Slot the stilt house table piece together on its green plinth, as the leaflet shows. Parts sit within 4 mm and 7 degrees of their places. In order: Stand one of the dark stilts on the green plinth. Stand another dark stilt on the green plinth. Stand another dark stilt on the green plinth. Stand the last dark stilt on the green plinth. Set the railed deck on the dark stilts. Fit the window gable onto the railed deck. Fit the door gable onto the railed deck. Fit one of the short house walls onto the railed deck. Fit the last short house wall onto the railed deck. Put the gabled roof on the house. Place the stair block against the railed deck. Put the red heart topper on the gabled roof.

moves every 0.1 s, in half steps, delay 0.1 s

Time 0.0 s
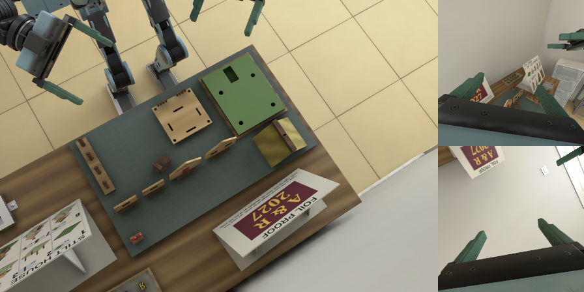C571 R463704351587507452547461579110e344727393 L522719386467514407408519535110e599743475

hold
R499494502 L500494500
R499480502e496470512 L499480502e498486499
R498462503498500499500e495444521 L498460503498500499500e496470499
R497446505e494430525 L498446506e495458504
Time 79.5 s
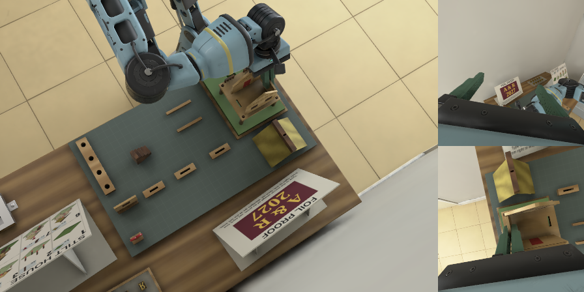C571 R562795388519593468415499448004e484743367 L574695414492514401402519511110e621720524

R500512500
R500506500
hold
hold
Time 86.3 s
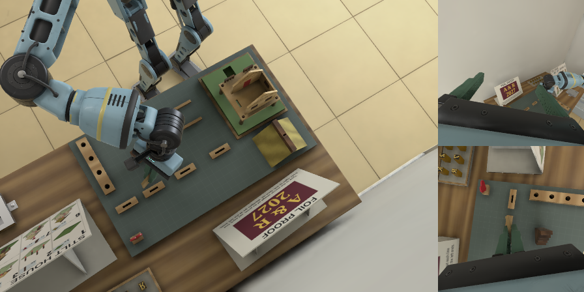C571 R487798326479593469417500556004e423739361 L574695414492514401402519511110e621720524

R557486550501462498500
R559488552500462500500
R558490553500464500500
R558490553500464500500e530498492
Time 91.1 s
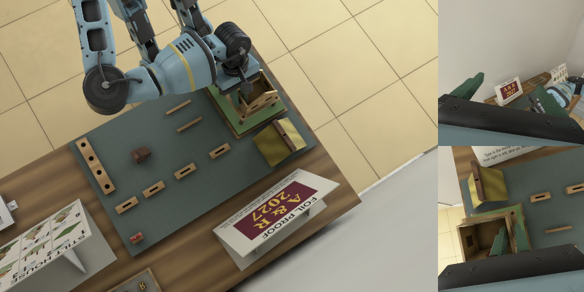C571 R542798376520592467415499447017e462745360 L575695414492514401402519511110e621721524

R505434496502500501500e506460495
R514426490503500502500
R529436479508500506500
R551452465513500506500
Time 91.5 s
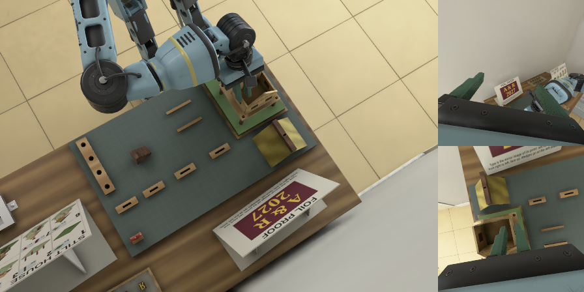C571 R544785375519593468415499447017e463738359 L574695414492514401402519511110e621721524

R564484457516500509500
R566522456516500509500
R559548458514500508500
R553558464513498506500
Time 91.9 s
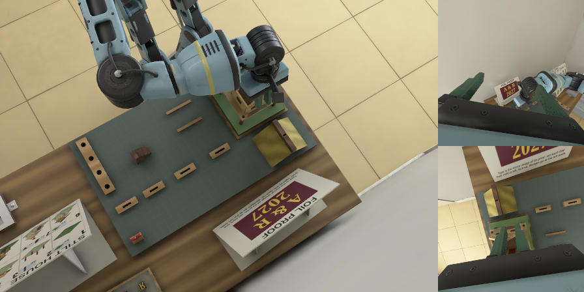C571 R556781367513597479415500447017e474736362 L575695414492514401402519511110e621720524

R547558467510498507500e552516524
R546558469510500507500
R541550473509500504519
R532542479508500503500
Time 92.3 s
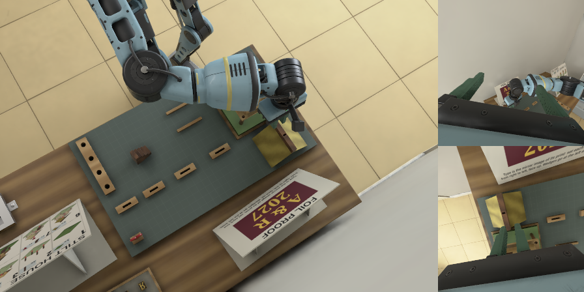C571 R567793359507599489415500447017e486740367 L574695414492514401402519511110e621720524

R523528482503500502500
R512518489502500501500
R506508495
R503504500
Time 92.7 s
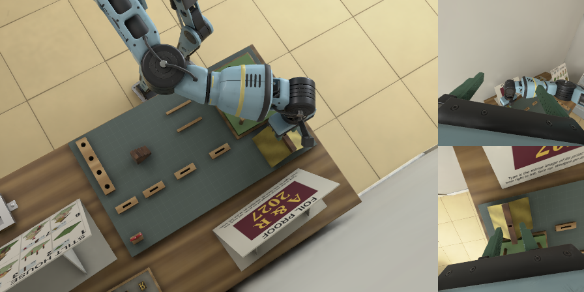C571 R572800356505600493415500447036e493742372 L575695414492514401402519511110e621720524

hold
hold
hold
hold
R500514500
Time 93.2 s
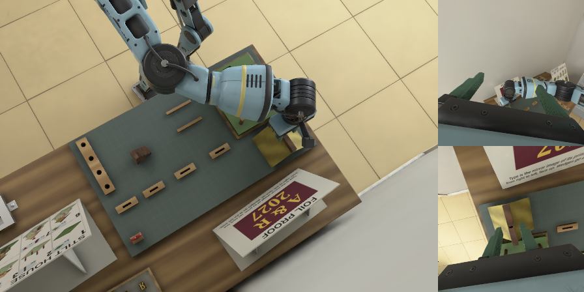C571 R573800356505600493415500447036e493743372 L574695414492514401402519511110e621721524

R501530498497500500500
R501536498
R501530498
R501518498
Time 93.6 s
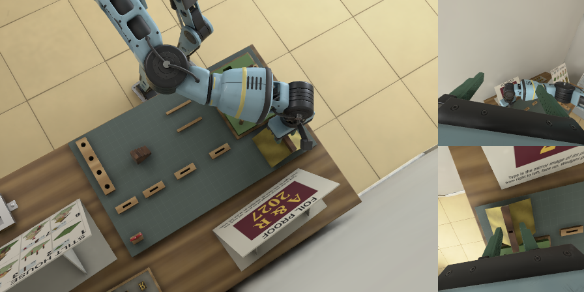C571 R573806355505600492415499447036e494745373 L575695414492514401402519511110e621721524

hold
hold
R499500502500500500464
hold
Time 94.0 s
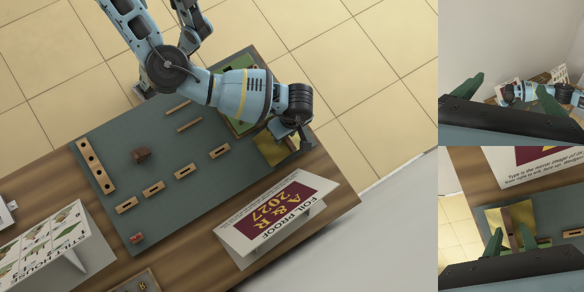C571 R573808355505600492415500447036e494746374 L574695414492514401402519511110e621720524

R500500500
hold
hold
hold
R500484500
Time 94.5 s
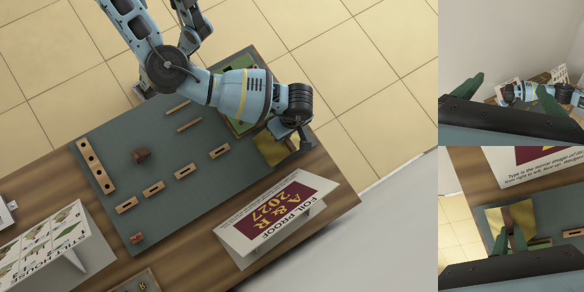C571 R573808355505600492415499447014e494746374 L574695414492514401402519511110e621721524

R499466502
R492440511
R484422523e477460477
R479404527
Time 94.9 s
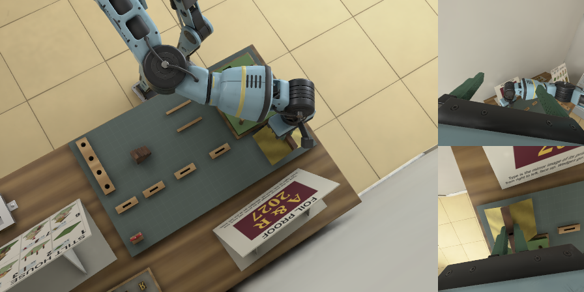C571 R572801356505600492415500447014e493743372 L575695414492514401402519511110e621721524

R475400532
R467406543
R458420553
R448452566502502501500e462482481
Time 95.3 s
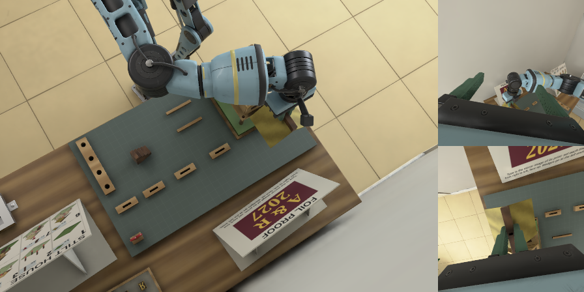C571 R567780364505599491415500447014e487734367 L575695414492514401402519511110e621721524

R444484573e461496482
R448500566e468504487
R459504554
R475504536
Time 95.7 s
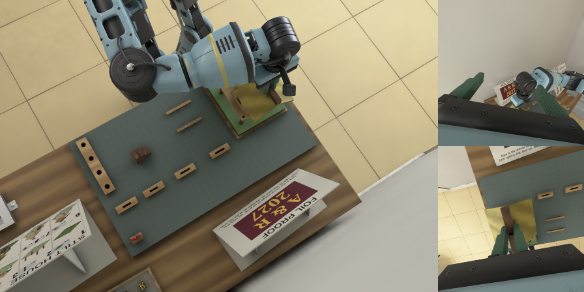C571 R554774379505599491415500448014e477733363 L574695414492514401402519511110e621720524

R485504518
R494502508
R499502502
hold
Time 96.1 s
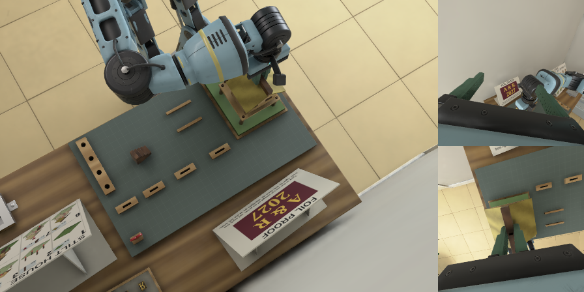C571 R552774383505600492415500448014e477733363 L575695414492514401402519511110e621720524

R500502500
hold
hold
hold
R500508500
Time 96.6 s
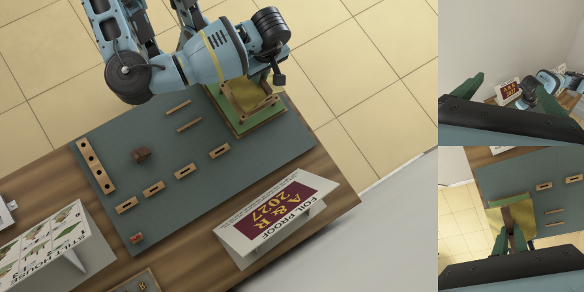C571 R552775383505600492415500448014e477733363 L574695414492514401402519511110e621720524

R500516500501500498500
R497516500
R498510499
R500508500
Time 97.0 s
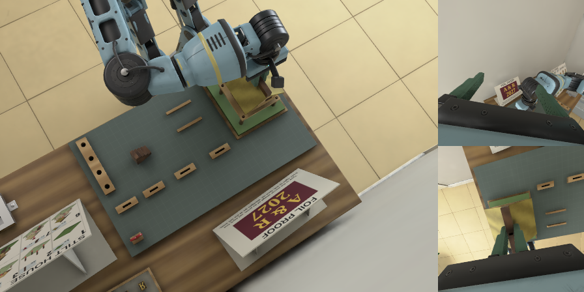C571 R551778383505600492415501448014e476735362 L574695414492514401402519511110e621720524

R502508501
R500510500
R500510500
R500506500
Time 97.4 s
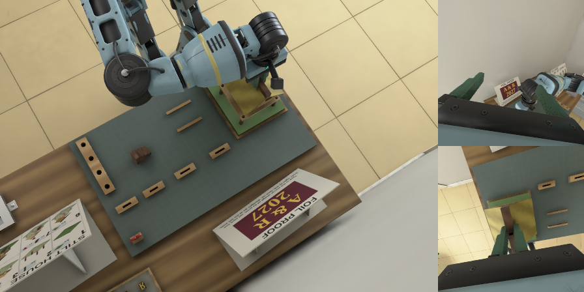C571 R551780383505600492415501448014e476736362 L574695414492514401402519511110e621720524

hold
hold
hold
hold
R500504500500500500513
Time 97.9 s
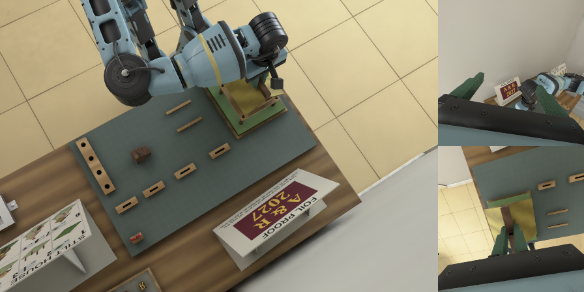C571 R551780383505600492415500448014e476736362 L574695414492514401402519511110e621720524

hold
hold
hold
R500486500
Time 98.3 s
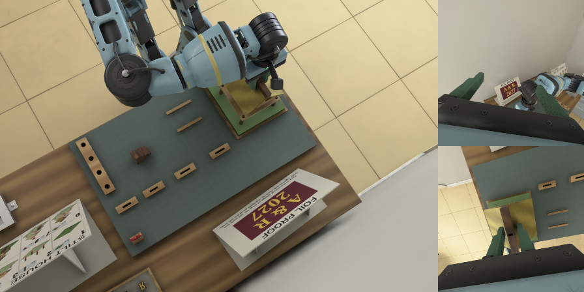C571 R551780383505600492415500448027e476736363 L575695414492514401402519511110e621720524

R500464500
R489456495500506500500
R468468483498518499500
R449484471496528499500
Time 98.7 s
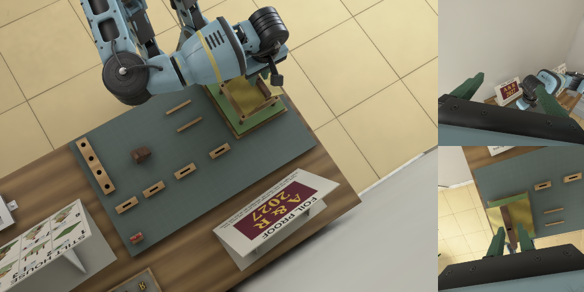C571 R550774382505600492413500451027e475734362 L575695414492514401402519511110e621720524

R440498467494534498500e441494483
R435510467494536498500e436498484
R434520466496536499500
R434526466496536499500
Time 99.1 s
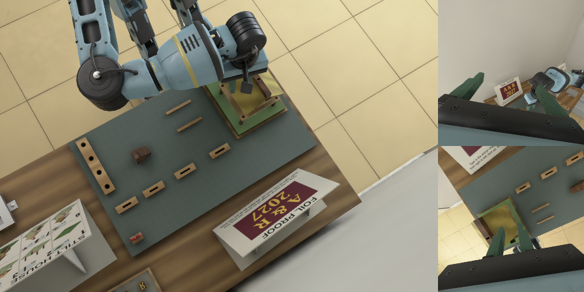C571 R535775374504599486403501478027e460733358 L574695414492514401402519511110e621721524

R435528467494536501500
R439528469494534501500
R442528471494530501500
R446528472494528501500
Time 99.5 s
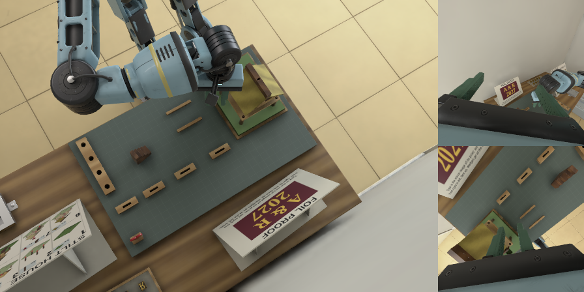C571 R523780368501598482400501501027e450736357 L574695414492514401402519511110e621720524

R446528472494530501500
R445526474494530501500
R445526474496530502500e452500505
R445526474496530502500
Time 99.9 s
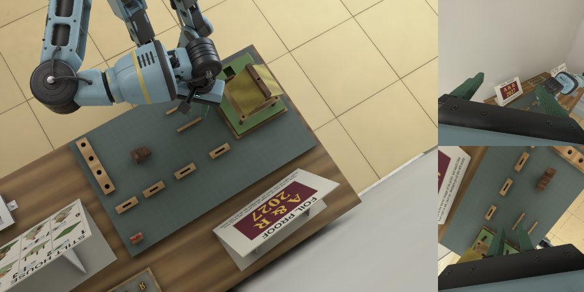C571 R511786362496597478403501523027e439738358 L574695414492514401402519511110e621721524

R446526472496528502500
R445528474495528504500
R445526474493530503500
R445526474496530502500
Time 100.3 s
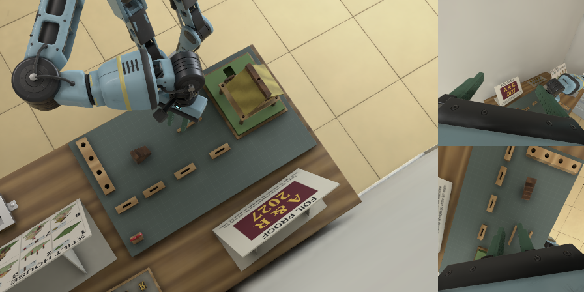C571 R499792356489596476410500544027e429738360 L574695414492514401402519511110e621720524

R445526474496530502500
R445526474495530504500
R445526474495528504500
R450524474498526503519
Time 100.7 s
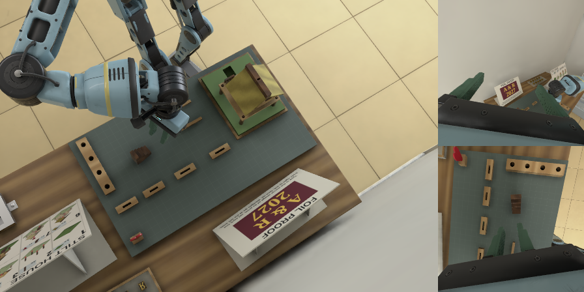C571 R487798350481595477422500563027e420739362 L574695414492514401402519511110e621720524

R458520480498522503500
R470514486498516503500
R483508493499510502500
R491504496
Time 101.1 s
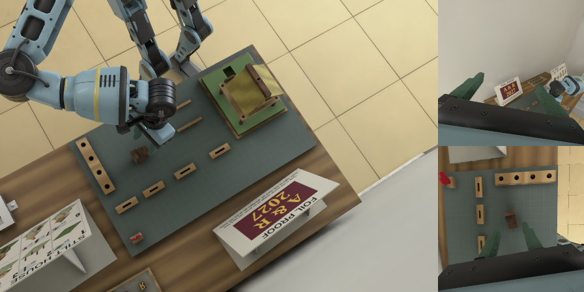C571 R478802346476595478433500574046e415739364 L574695414492514401402519511110e621720524

hold
hold
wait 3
R496516495
R491532489
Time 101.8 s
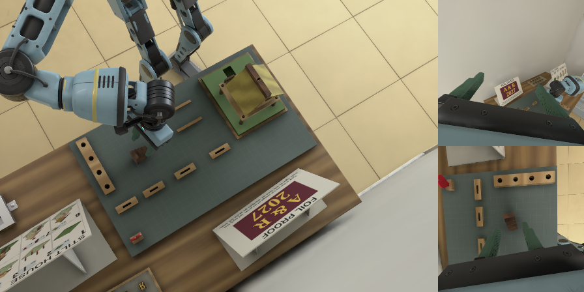C571 R478802345476595478433500574046e414739365 L575695414492514401402519511110e621720524

R486540488e496504502
R488540489498502499500e496504502
R491536491e499504502
R493530493
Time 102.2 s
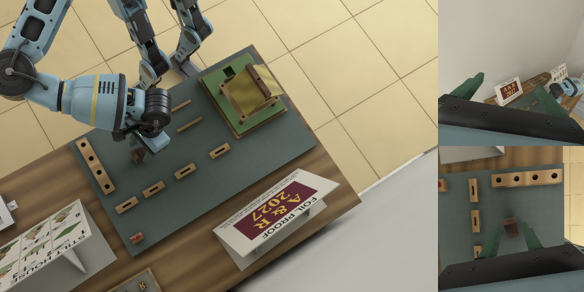C571 R475811343476595478434501575046e414741365 L574695414492514401402519511110e621720524

R495518497
hold
hold
R501500498500500500460
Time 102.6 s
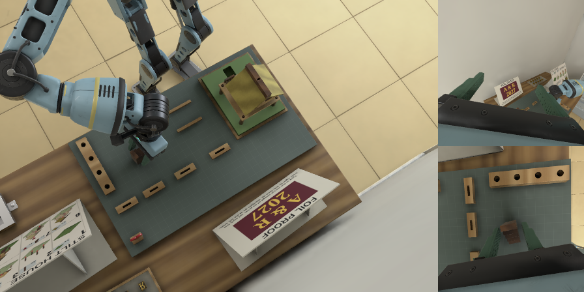C571 R474814342476595478434501575046e414741365 L574695414492514401402519511110e621720524

R501500498500500500460
R500500500500500500461
hold
hold
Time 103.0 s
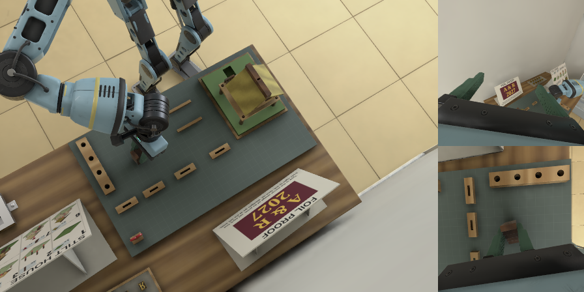C571 R474814342476595478434501575026e414741365 L574695414492514401402519511110e621720524

hold
R500486500
R503470502500496500500
R522462521500486500500
R542462542500474500500
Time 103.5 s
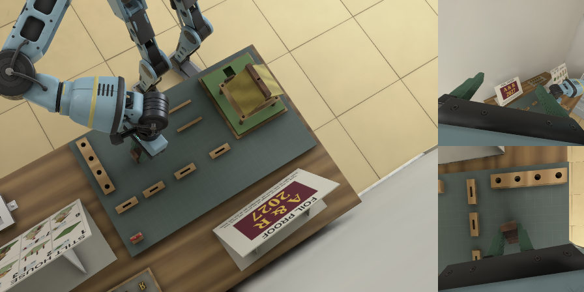C571 R475811342476595478433501574026e413740365 L574695414492514401402519511110e621720524

R554466552500466503500
R561472555502462501500
R562476558500462500500
R560476557500462500500e548502485
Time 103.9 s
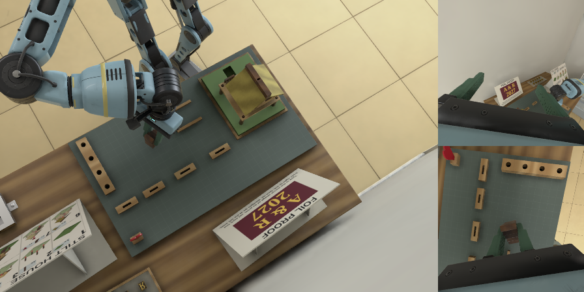C571 R487803354483595472415500553026e421741362 L575695414492514401402519511110e621720524

R560478557500462500500e550500484
R562478558501462498500e556502486
R561478560501462498500
R561476560502462501500
